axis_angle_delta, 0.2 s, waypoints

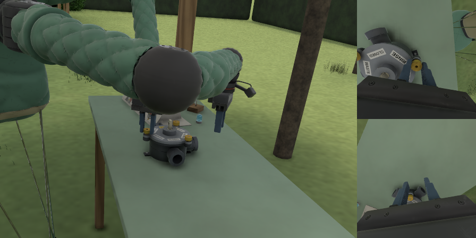R 569 -526 182, 0 0 -100, -81 -58 0, 40. L 447 -295 102, 0 1 -100, -62 78 0, 26. Base. Camera -204 -1248 596, 60 72 -36, 79 -61 9

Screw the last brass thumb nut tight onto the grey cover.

right position: 0.0 0.0 0.0
left position: 0.0 -0.1 -0.1; rotation: 0.00 0.00 -1.00 26.4; gripper: 0.0
